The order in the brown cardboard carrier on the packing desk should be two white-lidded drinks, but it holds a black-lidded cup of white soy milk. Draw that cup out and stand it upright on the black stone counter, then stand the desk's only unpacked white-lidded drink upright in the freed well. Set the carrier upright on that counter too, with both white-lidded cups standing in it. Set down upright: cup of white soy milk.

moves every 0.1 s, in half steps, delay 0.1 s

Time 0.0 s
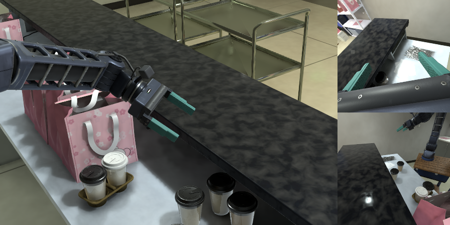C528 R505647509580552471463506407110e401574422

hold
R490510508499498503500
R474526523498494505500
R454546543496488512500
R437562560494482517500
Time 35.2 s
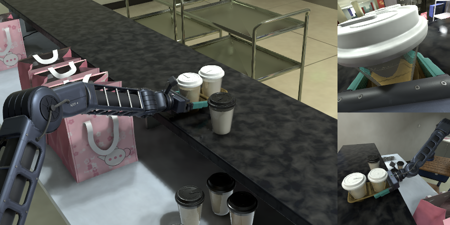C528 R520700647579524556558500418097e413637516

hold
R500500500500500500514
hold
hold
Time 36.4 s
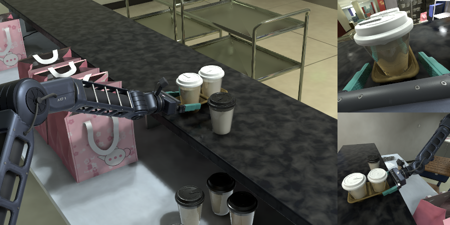C528 R510697640579525556558501418110e406629512

R418454441490500512500
R421450442487500518500
R430454451487502518500
R447464462489502515500
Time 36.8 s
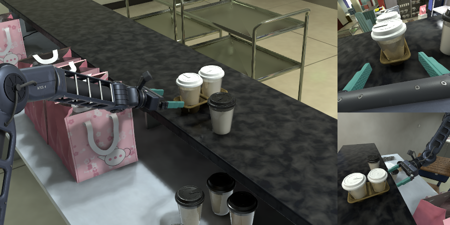C528 R496689630577535554558500418110e399614501

R466480479493500509500
R487490488
R499496496499500503500
hold
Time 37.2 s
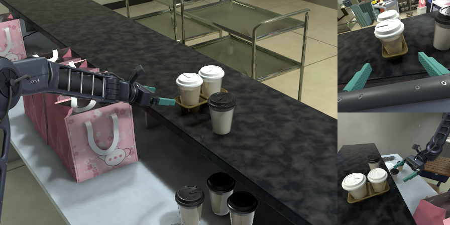C528 R490686626575541553558500418110e399607493

hold
hold
hold
hold
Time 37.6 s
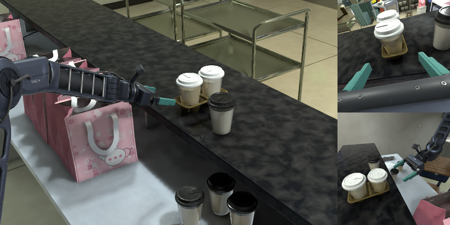C528 R490685626575541552557500418110e400607492

hold
hold
hold
hold
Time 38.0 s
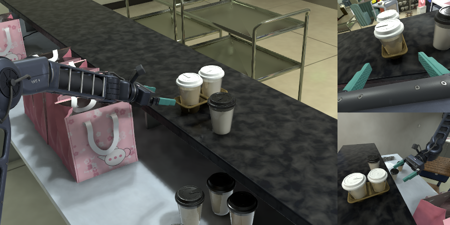C528 R490685626575541552557500418110e400607492

hold
hold
hold
hold
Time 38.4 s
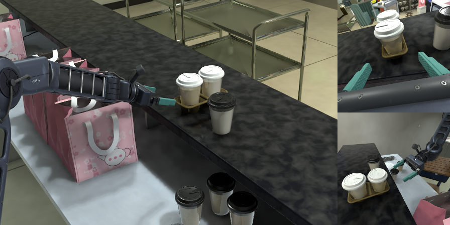C528 R490685626575541552557500418110e400607492

done
